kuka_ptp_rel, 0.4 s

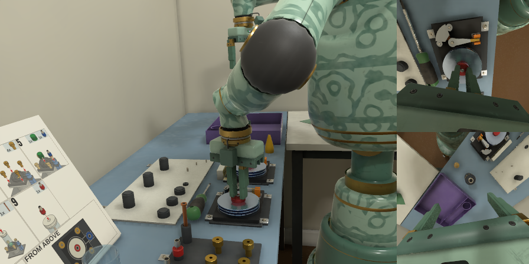R joints 104 28 -101 103 -111 97 -127, 434 -88 295, -1 3 -100, 15 99 2, 110. L joints -27 64 -17 133 64 -89 168, 193 331 47, 0 -1 -100, -100 -9 0, 15. Torso joints 418. Base. Camera -216 918 380, 64 -73 -25, -76 -64 -7

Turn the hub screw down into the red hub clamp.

R: PTP_REL {A1 0.01, A2 0.03, A3 0.01, A4 0.08, A5 -0.01, A6 0.00, A7 0.05}
L: PTP_REL {A1 0.01, A2 -0.02, A3 0.02, A4 -0.05, A5 0.07, A6 0.01, A7 0.24}
L: GRIP(0.0)
